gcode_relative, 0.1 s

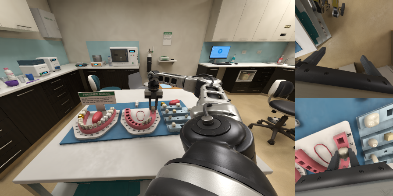R 344 -561 924, -7 12 -99, -86 -51 0, 28. L 377 298 1240, 0 0 -100, 0 100 0, 110. Base. Head -58 28. Camera 88 -77 1287, 47 -75 -47, -85 -53 0

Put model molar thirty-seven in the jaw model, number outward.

T1 G91 G1 X0.1 Y0.1 Z-2.2 A0.0 B0.0 C0.0 S0.0
